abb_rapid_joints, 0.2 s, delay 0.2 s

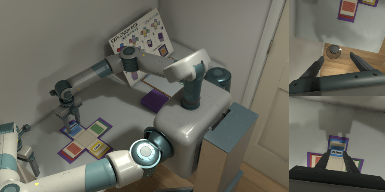R joints 83 -5 -96 67 -94 82 73, 624 140 50, -1 0 -100, 0 -100 0, 53. L joints 103 68 -112 103 -88 79 -35, 555 467 119, -1 0 -100, -94 -35 0, 110. Torso joints 697. Base. Camera -356 746 1431, 44 -52 -73, -77 -64 0
T_ROB_R: MoveAbsJ [83.3,-4.7,-96.0,67.5,-94.0,82.3,72.7], vmax, fine, tool0;
T_ROB_R: g_MoveTo 52.7;
T_ROB_L: MoveAbsJ [102.9,67.5,-111.8,103.1,-87.6,79.5,-35.3], vmax, fine, tool0;
T_ROB_L: g_MoveTo 110.0;
Set_torso [696.5];
Set_base [0.0,0.0,0.0];

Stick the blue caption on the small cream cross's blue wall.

T_ROB_R: MoveAbsJ [82.6,-4.7,-96.5,67.1,-94.7,81.5,72.5], vmax, fine, tool0;
T_ROB_R: g_MoveTo 42.7;
T_ROB_L: MoveAbsJ [102.9,67.5,-111.8,103.1,-87.5,79.5,-35.4], vmax, fine, tool0;
Set_base [0.1,0.0,0.0];
